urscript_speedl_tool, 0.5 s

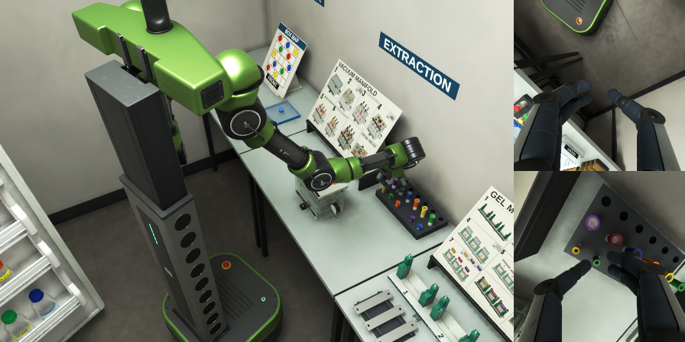R 425 1256 1128, 20 98 8, 89 -15 -43, 22, tips 0 -20 146, 12 19 146, -12 19 147. L -495 1202 1507, 13 99 -4, -95 14 27, 22, tips 0 20 146, 12 -19 146, -12 -18 146. Base. Camera 2148, -5 71 70, 100 7 0

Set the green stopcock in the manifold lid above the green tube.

speedl(in_tool([-0.013, -0.013, 0.072, 0.00, 0.00, 0.00]), a=5) # right
rq_move(210) # right
set_thumb([0.000, 0.000, 0.000]) # right
set_index([0.000, 0.000, 0.000]) # right
set_middle([0.000, 0.000, 0.000]) # right
speedl(in_tool([0.000, 0.000, 0.000, 0.00, 0.00, 0.00]), a=5) # left
rq_move(210) # left
set_thumb([0.000, 0.000, 0.000]) # left
set_index([0.000, 0.000, 0.000]) # left
set_middle([0.000, 0.000, 0.000]) # left
set_base([0.000, 0.000, 0.000])
